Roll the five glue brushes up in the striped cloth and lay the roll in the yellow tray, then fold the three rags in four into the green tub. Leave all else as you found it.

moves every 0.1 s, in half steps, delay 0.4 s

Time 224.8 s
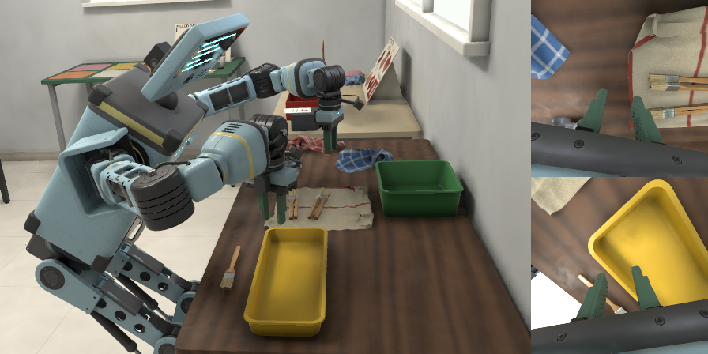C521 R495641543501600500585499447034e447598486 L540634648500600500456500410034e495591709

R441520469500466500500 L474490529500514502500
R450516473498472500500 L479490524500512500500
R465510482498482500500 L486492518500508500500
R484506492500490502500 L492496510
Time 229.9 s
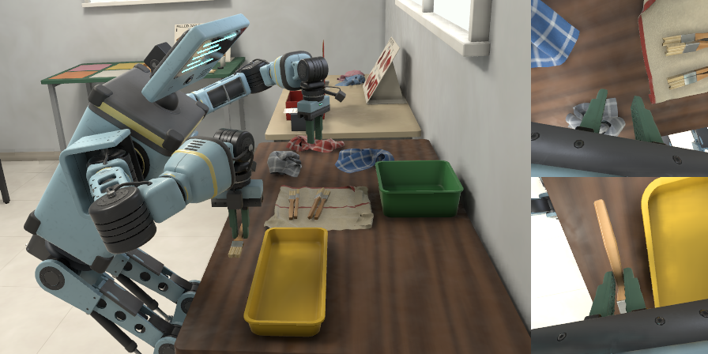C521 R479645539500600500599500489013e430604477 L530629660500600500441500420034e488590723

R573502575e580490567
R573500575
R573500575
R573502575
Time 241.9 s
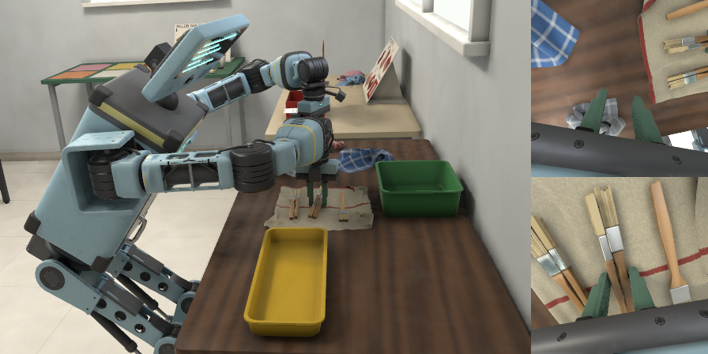C521 R528661610500600500597500475026e487607544 L530630660500600500441500420034e488590723

R500490500e500490502
R500484500e500486502
R500480500e500488502
R500478500e498486499
R500478500
R500482500
R500490500500498502500
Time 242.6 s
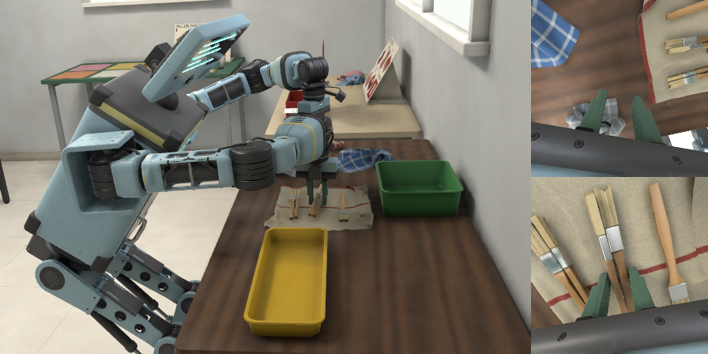C521 R528660610500600500597500475026e487605544 L530630660500600500441500420034e488590723

R502494500
hold
hold
hold
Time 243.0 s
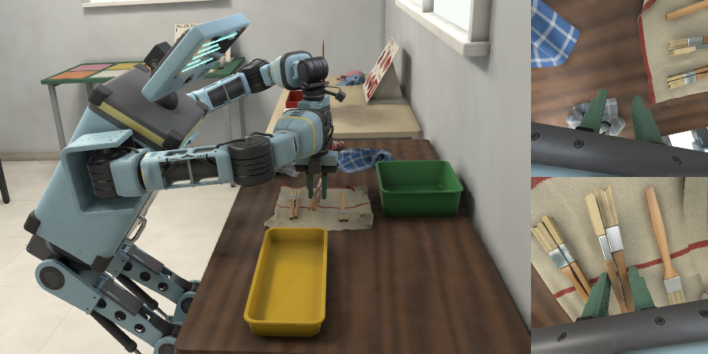C521 R528655610500600500597500475026e487603545 L530629660500600500441500420034e488590723

hold
hold
hold
hold
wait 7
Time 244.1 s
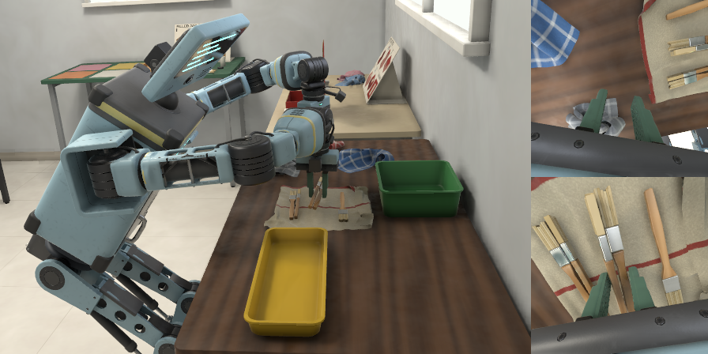C521 R528655610499600500597501475026e487602545 L530630660500600500441500420034e488590723

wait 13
R500500500502500500497
hold
hold
hold
hold
hold
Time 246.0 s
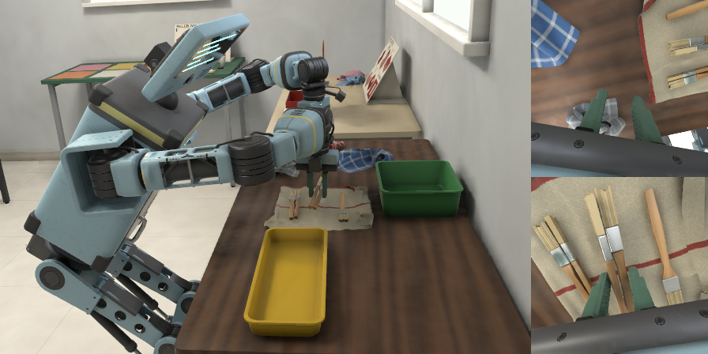C521 R528655610500600501597501475026e486602545 L530630660500600500441500420034e488590723

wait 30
R505500497500498500500
R513500495500496500500
R520502491500492498500
R526502488500490498500
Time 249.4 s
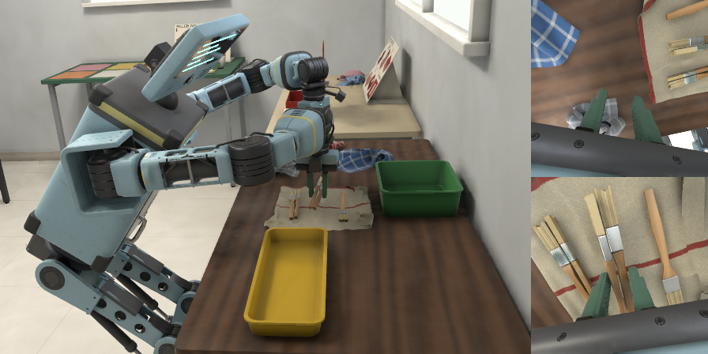C521 R528655610500600501597501475026e486603544 L530630660500600500441500420034e488590723

R529502485500488500500
R528502487500488500500
R524510490500490498500
R519518491500494498500
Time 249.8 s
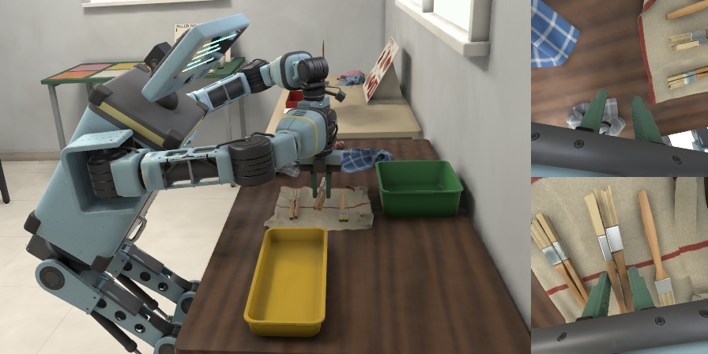C521 R531655608500600501598500480026e487603545 L530630660500600500441500420034e488590723

R509520496
R502516500
R500508500
hold
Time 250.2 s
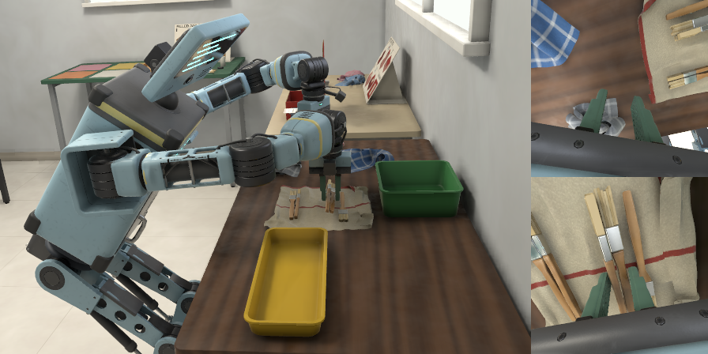C521 R537656606500600501599500487026e487604546 L530630660500600500441500420034e488590723

hold
hold
hold
R500500500500500500514
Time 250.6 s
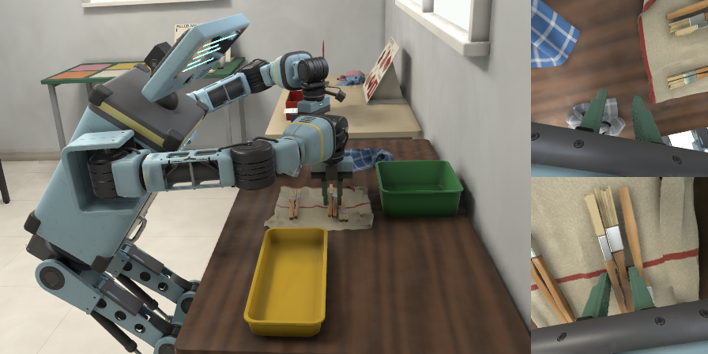C521 R538659605501600501599500488026e487606546 L530629660500600500441500420034e488590723

hold
hold
hold
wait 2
R500490500
